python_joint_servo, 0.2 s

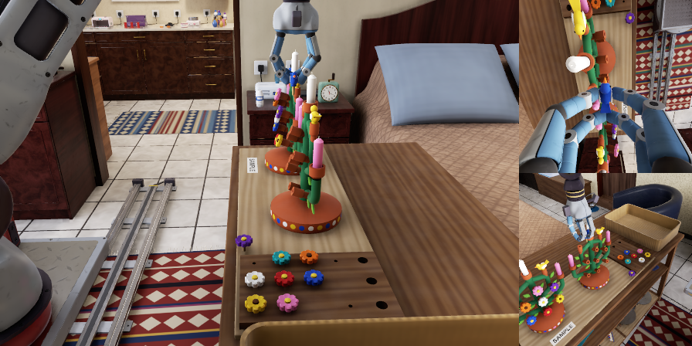R joints -44 35 66 0 80 -131, 756 458 324, -1 -1 -100, -100 7 1, 12, tips 18 -14 146, 18 15 146, -18 6 143, -18 -5 143. Torso joints 386. Base. Camera 652 -433 512, 3 90 -42, 100 -4 -1
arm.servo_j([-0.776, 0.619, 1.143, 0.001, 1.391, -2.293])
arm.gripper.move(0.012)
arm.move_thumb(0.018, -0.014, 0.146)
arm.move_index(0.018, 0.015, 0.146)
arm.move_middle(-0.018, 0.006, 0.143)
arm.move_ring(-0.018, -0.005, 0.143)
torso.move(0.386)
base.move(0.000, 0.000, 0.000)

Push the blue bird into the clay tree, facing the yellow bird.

arm.servo_j([-0.766, 0.700, 1.024, 0.000, 1.428, -2.374])
arm.gripper.move(0.000)
arm.move_thumb(0.018, -0.001, 0.141)
arm.move_index(0.018, -0.003, 0.138)
arm.move_middle(-0.018, -0.002, 0.139)
arm.move_ring(-0.018, 0.004, 0.137)
